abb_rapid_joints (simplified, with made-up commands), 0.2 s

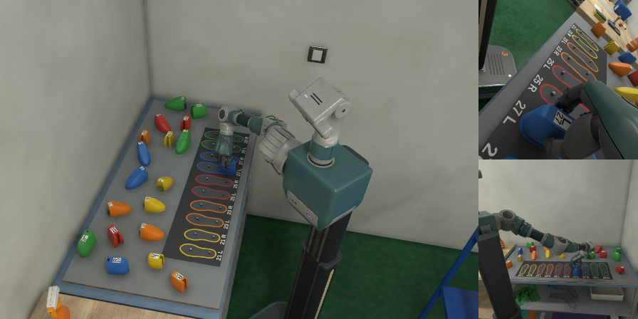R joints -49 37 66 43 91 -98 -136, -76 -598 62, 1 2 -100, 70 71 2, 35, tips 14 22 124, 23 71 125, 5 72 125, -10 43 56, -22 42 51. Torso joints 902. Base. Camera 876 605 1519, -47 -56 -68, -80 60 7
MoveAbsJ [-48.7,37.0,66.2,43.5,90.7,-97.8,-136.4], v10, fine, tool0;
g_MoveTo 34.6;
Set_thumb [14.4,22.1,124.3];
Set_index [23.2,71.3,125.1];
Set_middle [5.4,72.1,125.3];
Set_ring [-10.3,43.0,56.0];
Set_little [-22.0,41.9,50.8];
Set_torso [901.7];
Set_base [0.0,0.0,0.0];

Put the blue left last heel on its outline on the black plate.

MoveAbsJ [-48.7,37.1,66.2,43.4,90.7,-97.8,-136.4], v10, fine, tool0;
g_MoveTo 22.3;
Set_thumb [14.4,21.1,124.3];
Set_ring [-10.6,42.5,55.8];
Set_little [-21.4,41.1,51.4];
Set_base [-0.2,-0.1,0.0];
